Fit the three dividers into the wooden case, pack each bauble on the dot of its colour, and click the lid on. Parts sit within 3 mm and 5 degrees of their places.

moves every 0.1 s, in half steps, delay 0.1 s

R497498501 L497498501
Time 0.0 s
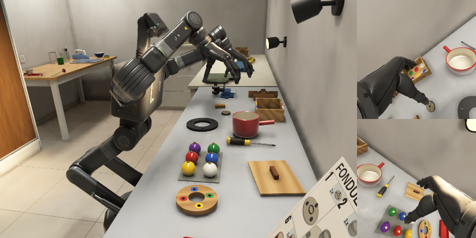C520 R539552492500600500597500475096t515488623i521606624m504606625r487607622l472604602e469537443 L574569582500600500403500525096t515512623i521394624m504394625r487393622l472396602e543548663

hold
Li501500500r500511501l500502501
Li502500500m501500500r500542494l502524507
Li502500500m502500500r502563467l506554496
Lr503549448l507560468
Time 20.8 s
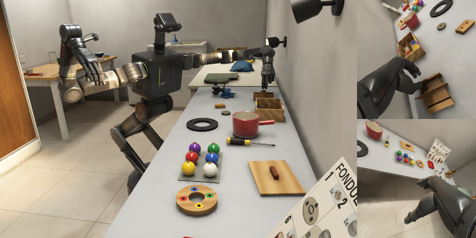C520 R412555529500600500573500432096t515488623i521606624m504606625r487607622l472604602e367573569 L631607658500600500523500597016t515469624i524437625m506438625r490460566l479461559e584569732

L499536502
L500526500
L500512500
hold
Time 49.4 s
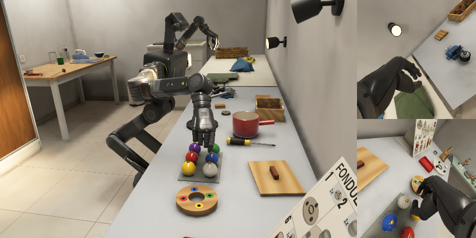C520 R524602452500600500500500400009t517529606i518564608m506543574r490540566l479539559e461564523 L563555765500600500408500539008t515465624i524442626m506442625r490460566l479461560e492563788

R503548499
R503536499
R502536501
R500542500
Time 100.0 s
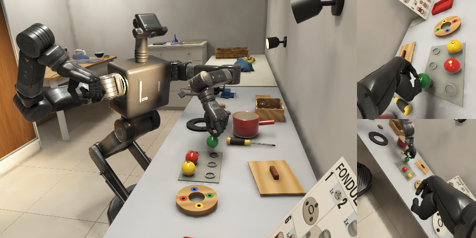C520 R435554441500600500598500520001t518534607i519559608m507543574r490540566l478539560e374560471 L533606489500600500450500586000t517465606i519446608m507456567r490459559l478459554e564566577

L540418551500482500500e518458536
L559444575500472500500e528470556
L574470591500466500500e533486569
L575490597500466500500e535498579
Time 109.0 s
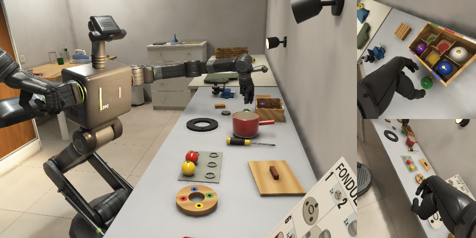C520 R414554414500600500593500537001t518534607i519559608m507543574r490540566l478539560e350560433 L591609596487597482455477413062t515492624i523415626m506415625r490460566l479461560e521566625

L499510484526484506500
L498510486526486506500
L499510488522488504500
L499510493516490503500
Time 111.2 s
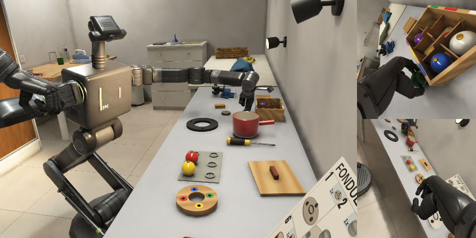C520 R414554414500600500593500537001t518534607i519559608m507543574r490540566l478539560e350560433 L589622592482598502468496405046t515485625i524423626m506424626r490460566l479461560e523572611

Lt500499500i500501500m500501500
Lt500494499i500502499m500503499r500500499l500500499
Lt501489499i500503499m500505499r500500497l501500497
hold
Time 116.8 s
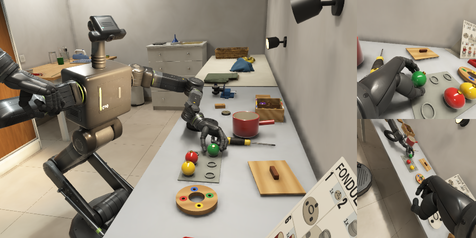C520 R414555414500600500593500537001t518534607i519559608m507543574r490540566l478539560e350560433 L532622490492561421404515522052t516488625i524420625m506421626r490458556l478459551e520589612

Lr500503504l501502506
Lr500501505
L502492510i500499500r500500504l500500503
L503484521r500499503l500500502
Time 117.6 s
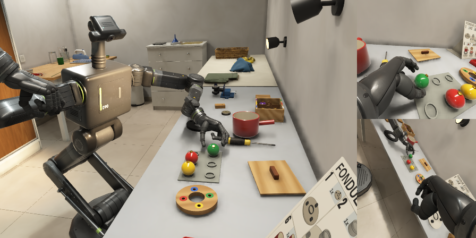C520 R414554414500600500593500537001t518534607i519559608m507543574r490540566l478539560e350560433 L532617494493564424403515521062t515492625i524415625m506414626r490460565l478461559e521585614

L500470496534498499500
L498472490538498499500
L499472488539498497500e509436440
L496472489539498497500e505436436
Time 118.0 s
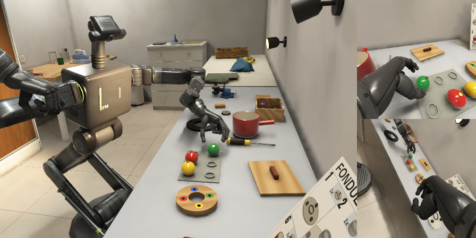C520 R414555414500600500593500537001t518534607i519559608m507543574r490540566l478539560e350560433 L533612494494580440403510523062t516492625i524415625m506414626r490460566l478461559e523574608

L498474490539496497500
L497474488541496498500
L497474488541498498500
L498472486539498497500
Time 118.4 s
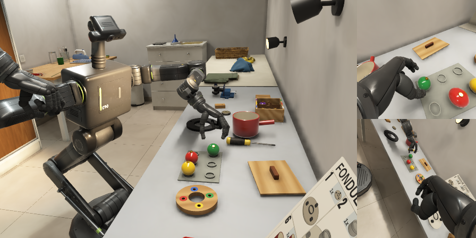C520 R414554414500600500593500537001t518534607i519559608m507543574r490540566l478539560e350560433 L532608492497593464403506523062t516492625i524415625m506414626r490460566l478461559e524563596

L499474488539498497500
L499476488538496496500
L498478490533498496500
L497482492526498497500e480472446
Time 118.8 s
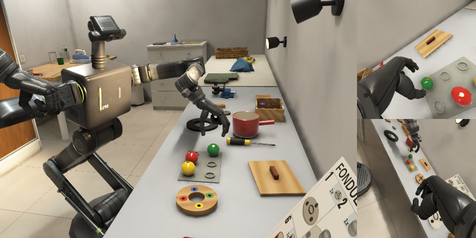C520 R414554414500600500593500537001t518534607i519559608m507543574r490540566l478539560e350560433 L532604490499599489402502522062t516492625i524415625m506414626r490460566l478461559e521555582

L499488497518498500500e484480464
L500494500
hold
hold
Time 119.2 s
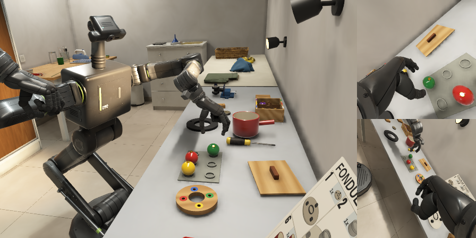C520 R414554414500600500593500537001t518534607i519559608m507543574r490540566l478539560e350560433 L532602490500600500402500521062t516492625i524415625m506414626r490460566l478461559e518551575

hold
L498512495512500499500
L498528486525500499500
L496536480533500501500
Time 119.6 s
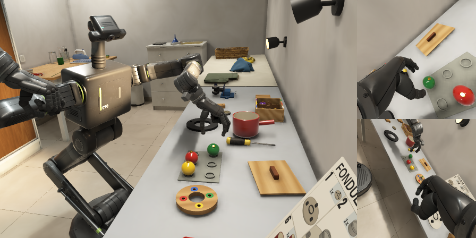C520 R414554414500600500593500537001t518534607i519559608m507543574r490540566l478539560e350560433 L532604489500600505402499521062t516492625i524415625m506414626r490460566l478461559e517551573

L496534480531500500500
L497526488522500500500
L499524497513500500500
L500536509
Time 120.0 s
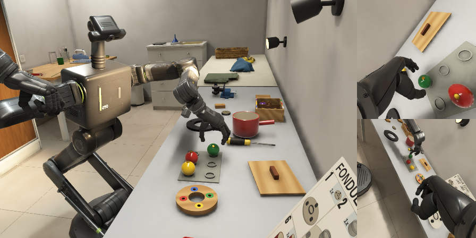C520 R414555414500600500593500537001t518534607i519559608m507543574r490540566l478539560e350560433 L532611486500597524402495521062t516492625i524415625m506414626r490460566l478461559e511554560

L499554515
L499552515e505522503
L499532511
L499512506
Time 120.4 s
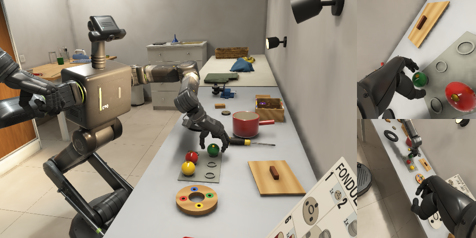C520 R414554414500600500593500537001t518534607i519559608m507543574r490540566l478539560e350560433 L532620488500597524402494521062t516492625i524415625m506414626r490460566l478461559e512558561

L498502504500500500500
hold
hold
Lt499496500i500505500m500505500
hold
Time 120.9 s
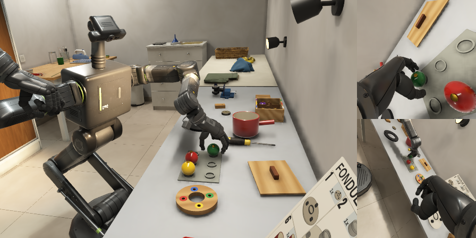C520 R414554414500600500593500537001t518534607i519559608m507543574r490540566l478539560e350560433 L531621488500597525402494521062t515492625i524415625m506415626r490460566l478461559e512558561

Lt500496500i500505500m500506500
Lt500496500i500505500m500506500
Lt500496500i500505500m500506500
Lt500496500i500505500m500506500
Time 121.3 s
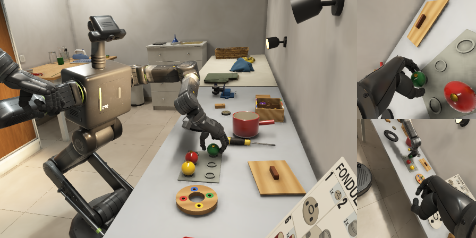C520 R414554414500600500593500537001t518534607i519559608m507543574r490540566l478539560e350560433 L531621488500597525402494521049t515487625i524422625m506422626r490460566l478461559e512558561

Lt500496500i500505500m500500499
Lt500501500i500505500
Lt500496500i500501500m500504499
Lt501491499i499503499m500507499r500500497l501500498
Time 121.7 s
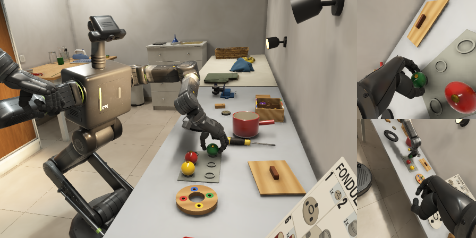C520 R414554414500600500593500537001t518534607i519559608m507543574r490540566l478539560e350560433 L531621488500597525402494521046t515487625i524426626m506424625r490460566l478461559e512558561

L500492504t501489499
L500482504i499504499r500500497l501500497
L500476504498500499500r500500497
L498480504494500499500l500500498
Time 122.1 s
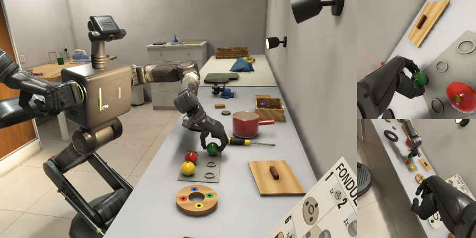C520 R414554414500600500593500537001t518534607i519559608m507543574r490540566l478539560e350560433 L532618488500597524402495521045t515485625i524426625m506426625r490460562l479460556e512557561

L500488504489500499500r500500497l500500498
L500492504487500500500
L499492506484502501500r500499497l500499498
L499494506484500501500
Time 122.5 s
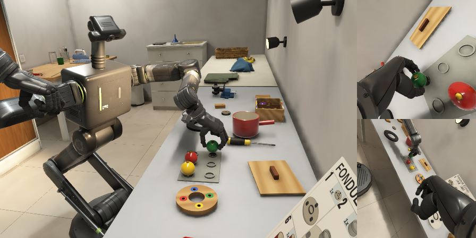C520 R414554414500600500593500537001t518534607i519559608m507543574r490540566l478539560e350560433 L532617489500598518402496521045t515485625i524426625m506426625r490460559l479460554e514557564

L499494506483500498500r500499498l500499498
L500496504483500498500
L500494504482500500500
L499496506484500501500r499499499l500499499
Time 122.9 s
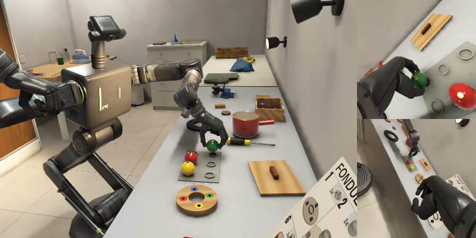C520 R414554414500600500593500537001t518534607i519559608m507543574r490540566l478539560e350560433 L532616489500600505402499522045t515485625i524426625m506426625r490459557l478459552e517557571

L499496506482500500500
L499498506482500500500
L501500507482500500500
L499500506484500501500
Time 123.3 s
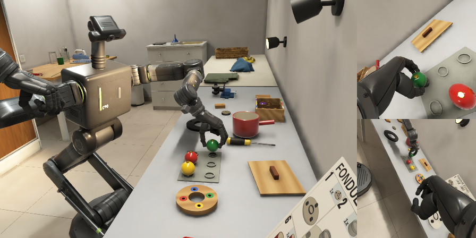C520 R414554414500600500593500537001t518534607i519559608m507543574r490540566l478539560e350560433 L532616489500600495402501522045t515485625i524426625m506426625r490458556l478458551e519558575

L499500506482500500500e507502521
L500500504482500500500
L500502504483500498500
L499502506485500499500
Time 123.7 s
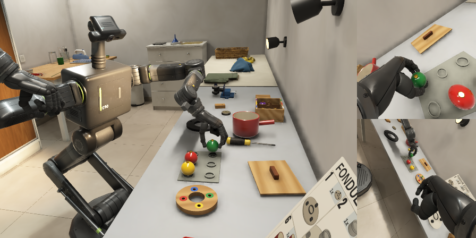C520 R414555414500600500593500537001t518534607i519559608m507543574r490540566l478539560e350560433 L532617489500599483402504521045t515485625i524426625m506426625r490458556l478458551e521559580

L499502506482500500500
L499502506482500500500
L499504506484500501500
L500502504487500500500
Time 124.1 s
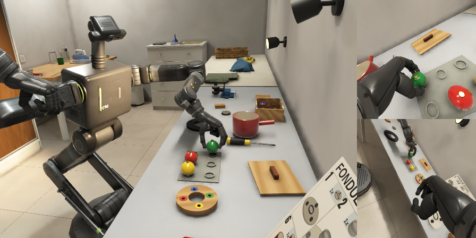C520 R414554414500600500593500537001t518534607i519559608m507543574r490540566l478539560e350560433 L532617489500596472402506521045t515485625i524426625m506426625r490458556l478458551e522562585

L498504504489500499500
L498508504
L498512504
L501514503t499490499i500504500m500506499r500499499
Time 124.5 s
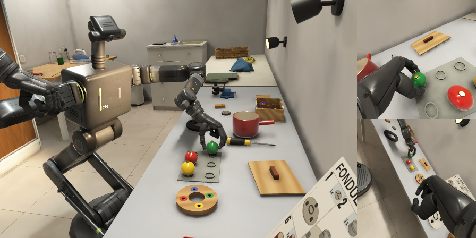C520 R414554414500600500593500537001t518534607i519559608m507543574r490540566l478539560e350560433 L531619490500594467402508520045t515485625i524426625m506426625r490458556l478458551e523565588

L501510503
hold
L499500502
hold
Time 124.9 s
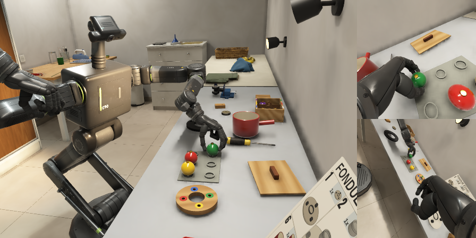C520 R414554414500600500593500537001t518534607i519559608m507543574r490540566l478539560e350560433 L532621489501594467402508520044t514485625i524426626m507426626r490457556l478458551e523566588

hold
Lt500495499i500502499m500503499
Lt499500500i500501500m500501500
Lt500501500i500499500m500499500
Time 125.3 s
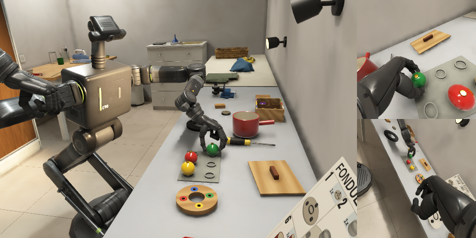C520 R414555414500600500593500537001t518534607i519559608m507543574r490540566l478539560e350560433 L532621489501594467402508520045t514486624i524426625m507425625r490457556l478458551e523566588

Lt500501500i500498500m500498500
Lt500502500i500497500m500497500
Lt500503500i500497500m500497500
Lt500507500i500490500m500491500r500501504l501502502
Lt501504500i499492500l500501503
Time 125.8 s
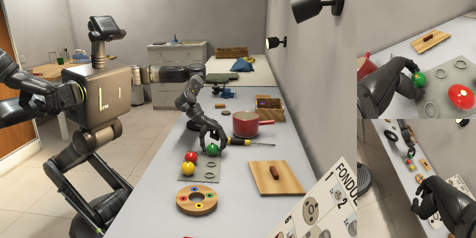C520 R414554414500600500593500537001t518534607i519559608m507543574r490540566l478539560e350560433 L532621489500594467402508520052t514489625i524422626m507422626r490457556l478458551e523566588

Lr500502507l500502506
Lt500499500l500501504
L500490504t500499500r500500503
L500478509r500500502l501500502
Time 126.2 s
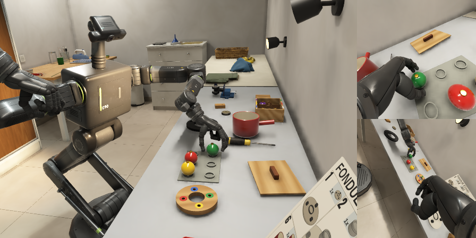C520 R414554414500600500593500537001t518534607i519559608m507543574r490540566l478539560e350560433 L532621489500594467402508520062t515492625i523415626m507415625r490460563l478461557e523566588

L498462513503500499500r500500502
L499450511509500500500e498464499
L500446504517500502500r500500501l500500501e494454479
L500448496524498501500r500500501e488448461
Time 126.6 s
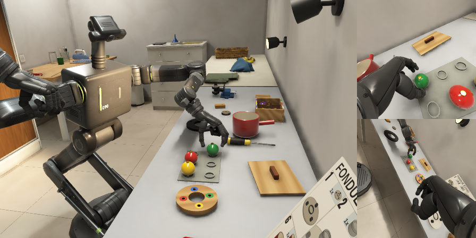C520 R414554414500600500593500537001t518534607i519559608m507543574r490540566l478539560e350560433 L532614491501596470402507520062t515492625i523415626m507415625r490459565l479461559e522560588

L500452491531498500500e483458443
L500452487533498501500e479458439
L499460488530500501500
L500466491524500501500
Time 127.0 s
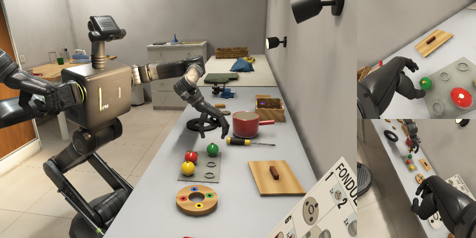C520 R414555414500600500593500537001t518534607i519559608m507543574r490540566l478539560e350560433 L532606490500599488402503520062t515492625i523415626m507415625r490459566l478461559e520554580

L499476497516500499500
hold
L499496502503500499500
L501498503
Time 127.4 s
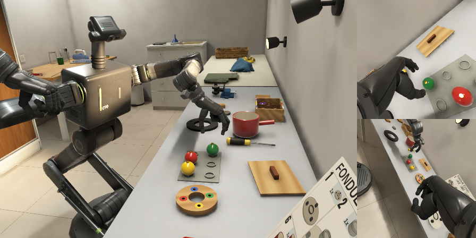C520 R414554414500600500593500537001t518534607i519559608m507543574r490540566l478539560e350560433 L532602489500600500402500521062t515492625i523415626m507415625r490459566l478461559e517550574

hold
hold
Lt500502500i499497500m499505498
Lt500508501i497490501m498519490
Lt500515500i494485500m499537470
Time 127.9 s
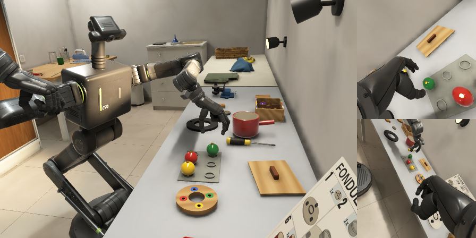C520 R414554414500600500593500537001t518534607i519559608m507543574r490540566l478539560e350560433 L532602489500600500402500521062t515492625i523414626m506416625r490459566l478461559e517550574

Lt500517498i494487498m501534456
Li495491497m502518463
hold
Lm500501494
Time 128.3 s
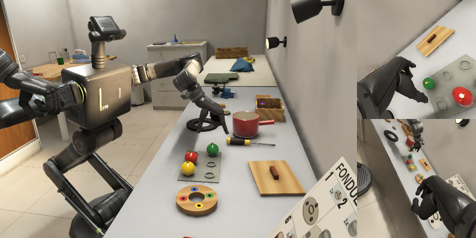C520 R414554414500600500593500537001t518534607i519559608m507543574r490540566l478539560e350560433 L532602489500600500402500520068t515511623i516399625m506456578r490459566l478461559e517550574

hold
Lt500501500
hold
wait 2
L499498502500508500500t501497501i500501500
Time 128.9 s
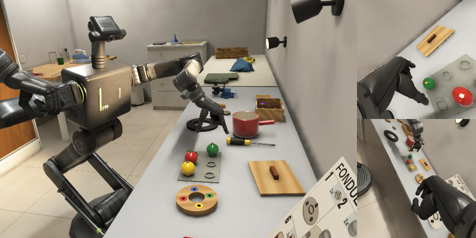C520 R414554414500600500593500537001t518534607i519559608m507543574r490540566l478539560e350560433 L532602489500600500402500520069t515512623i515399625m506457575r490459566l478461559e517550574

L498498504500516500500t500492501i500507500
L498498504500524500500t500489501i500509500
L496498503500526500500t500488500i500507498
L496498503499528502500t500490497i500509490
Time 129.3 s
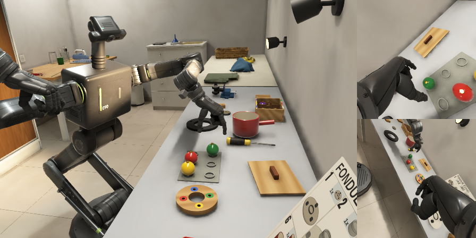C520 R414554414500600500593500537001t518534607i519559608m507543574r490540566l478539560e350560433 L531602489500600500406500534052t515501624i515409625m506457575r490459566l478461559e518550577

L496498503497526501500t500489491i500512483
L498496504498522499500t501488484i501510485
L498498504500518500500t500491486i501509492e502496510
L498498504500510500500t501490491i502510498
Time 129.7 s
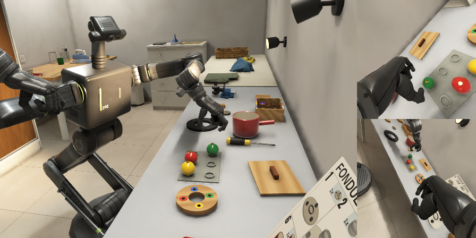C520 R414554414500600500593500537001t518534607i519559608m507543574r490540566l478539560e350560433 L531602489500600500411500547032t516487612i516423609m506457575r490459566l478461559e520551580

Lt501489497i501511500
Lt501490499i500505500
L501498503t500495500i500501499
Lt500502499i501502498m500500498r500500499l501500499
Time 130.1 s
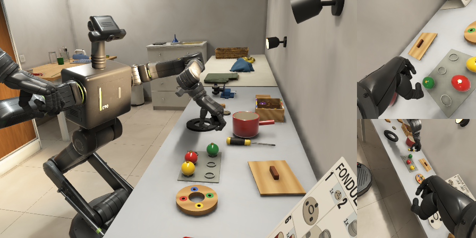C520 R414555414500600500593500537001t518534607i519559608m507543574r490540566l478539560e350560433 L531602489500600500413500549015t517475607i517433608m506457575r490459566l478461559e520550581

Lt500505500i501503500m500499500r500501500l501500500
Lt500498500i500502501
Lm500500501r500500501l500500501
hold
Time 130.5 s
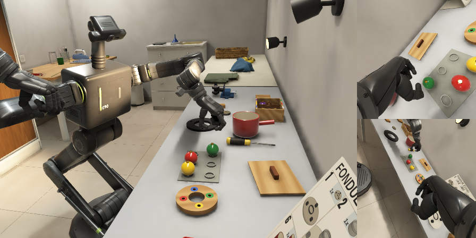C520 R414554414500600500593500537001t518534607i519559608m507543574r490540566l478539560e350560433 L531602489500600500413500549015t517475607i518435608m506456574r490460566l479461559e520550581

Lt500500499i500501499
L499510502503500499500t501499500i500501500
L500534500506500496500i500501500
L503548499509500495500t500497499i500503499m500500498r500500498l500500499
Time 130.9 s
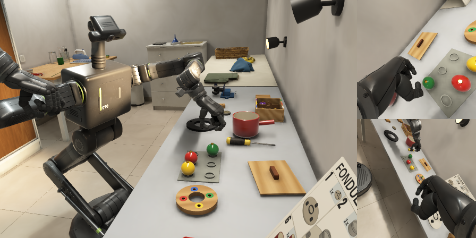C520 R414554414500600500593500537001t518534607i519559608m507543574r490540566l478539560e350560433 L531603489501600501413500549012t517473606i518436608m506457574r490460566l479461560e520551581

L503544499t500498500i500500499m500500499r500500499l501500500
L500534500503502499500i500499500m500500501
L498538504m500500501r500500501l500500501
L500540504
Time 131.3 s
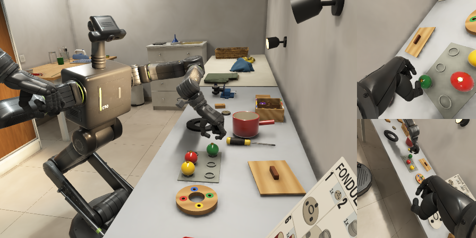C520 R414555414500600500593500537001t518534607i519559608m507543574r490540566l478539560e350560433 L532612489502600505413500550009t517471606i518436607m506457574r490460566l479461559e519555578

L500534504
L499518502
L499506502
hold
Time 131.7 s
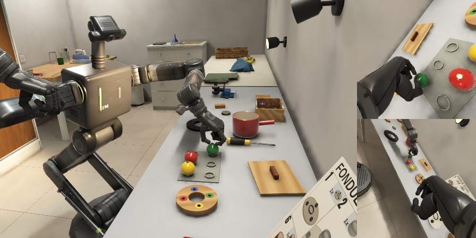C520 R414554414500600500593500537001t518534607i519559608m507543574r490540566l478539560e350560433 L532618489502600505413499550009t517471606i518435608m506457574r490460566l478461560e520558578

hold
Lt500498500i500502500
Lt500495500i500505500
hold
Li501505500
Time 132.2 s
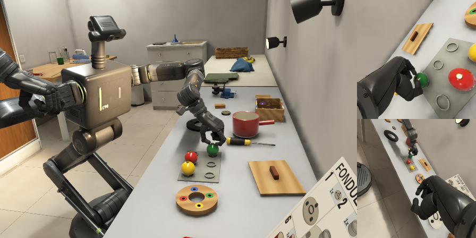C520 R414554414500600500593500537001t518534607i519559608m507543574r490540566l478539560e350560433 L532618489502600505413500550006t517469606i518437608m506457574r490460566l478461560e520558578

Li501505500
Lt500499500i501505500
Lt500503500i500505500
Lt500501500i499500500
